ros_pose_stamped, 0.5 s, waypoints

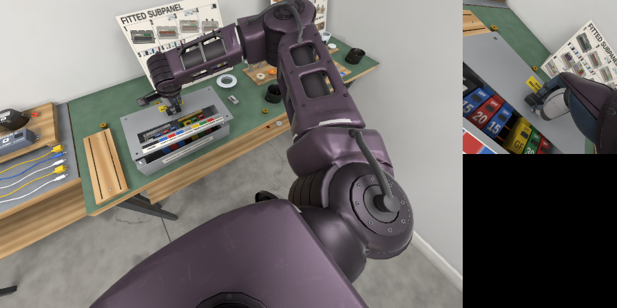R 547 -51 977, -6 -2 -100, 100 8 -6, 8, tips 12 29 104, 18 49 105, 3 48 105, -10 47 103, -24 47 92. Base. Camera 108 -34 1379, 41 -23 -88, -50 -87 0
pose: {position: {x: 0.5466, y: -0.0511, z: 0.9768}, orientation: {x: -0.679, y: -0.733, z: 0.027, w: 0.013}}
gripper: {position: 0.0075}
thumb: {thumb_x: 0.0123, thumb_y: 0.0287, thumb_z: 0.1041}
index: {index_x: 0.0179, index_y: 0.0492, index_z: 0.1047}
middle: {middle_x: 0.0025, middle_y: 0.0484, middle_z: 0.1045}
ring: {ring_x: -0.0104, ring_y: 0.0470, ring_z: 0.1030}
little: {little_x: -0.0237, little_y: 0.0468, little_z: 0.0916}
base: {forward: 0.0000, left: 0.0000, turn_left: 0.000}

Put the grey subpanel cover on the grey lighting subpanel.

pose: {position: {x: 0.5487, y: -0.0351, z: 0.9624}, orientation: {x: -0.668, y: -0.744, z: 0.027, w: 0.013}}
gripper: {position: 0.0000}
thumb: {thumb_x: 0.0124, thumb_y: 0.0688, thumb_z: 0.0781}
index: {index_x: 0.0160, index_y: 0.0257, index_z: 0.0919}
middle: {middle_x: 0.0042, middle_y: 0.0380, middle_z: 0.0992}
ring: {ring_x: -0.0094, ring_y: 0.0395, ring_z: 0.1000}
little: {little_x: -0.0236, little_y: 0.0475, little_z: 0.0916}
base: {forward: -0.0001, left: 0.0000, turn_left: 0.000}
